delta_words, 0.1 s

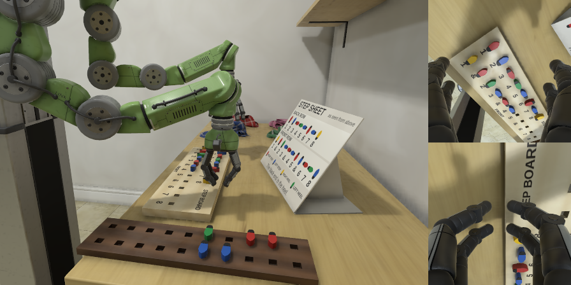R 23 304 707, 0 100 1, -99 0 17, 19, tips 19 -17 147, 18 18 147, -18 17 147, -18 -17 147. L 53 191 1115, 0 100 0, 74 -1 -68, 126, tips 18 74 147, 18 -74 147, -18 -74 147, -18 74 147. Base. Camera 379, 0 27 96, 100 -1 0

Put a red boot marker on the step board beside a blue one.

R right 28 near 58 tipaway 0 close 1t500500500i500500500m500500500r500500500 L right 0 tipaway 0 B500500500
